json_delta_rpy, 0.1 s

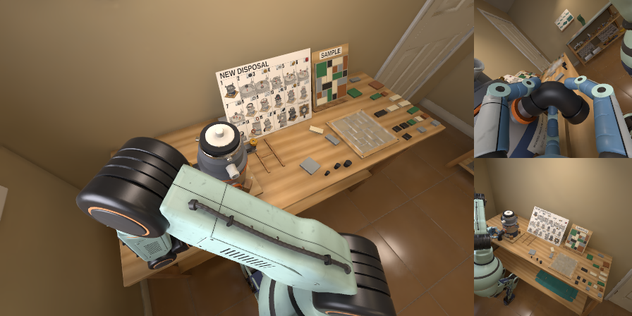R 192 92 104, 1 -100 8, -29 -8 -95, 42, tips 0 -30 145, 24 15 145, -25 14 146. Base. Camera 42 180 637, 50 -23 -83, -42 -91 0

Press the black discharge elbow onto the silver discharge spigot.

{"arm": {"position": {"x": 2.9, "y": 0.2, "z": -0.1}, "grip": 0.19}}
